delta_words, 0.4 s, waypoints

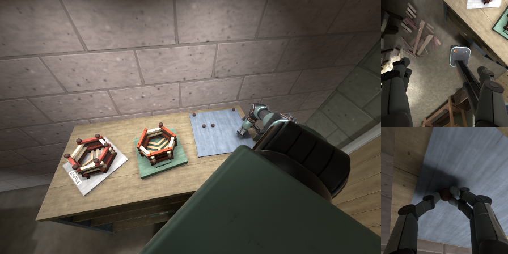R 346 788 609, -9 99 11, -78 0 -63, 15, tips 0 -16 144, 12 17 146, -12 15 146. L -481 241 -94, 0 100 0, 71 0 71, 126, tips 0 75 145, 12 -74 147, -12 -74 147. Base. Head -45 50. Camera 1683, 0 77 64, 100 0 0

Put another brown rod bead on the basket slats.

R up 3 away 1 close 14t500509497i500491497m500493498 L right 0 B500500500 E501500
